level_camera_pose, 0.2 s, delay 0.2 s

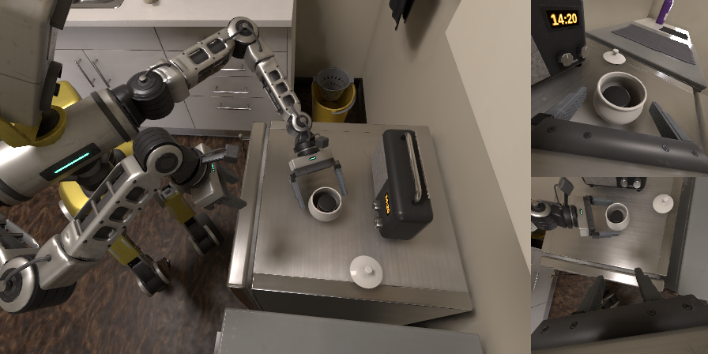R -95 536 288, 44 89 13, 30 -1 -95, 53. L 111 702 350, 27 43 -86, -95 0 -30, 110. Camera 748, -5 86 51, 100 6 0
R476634322544589513530499405053 L528675338527543414405500470110

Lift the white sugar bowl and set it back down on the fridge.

L525661348525555420404500471110
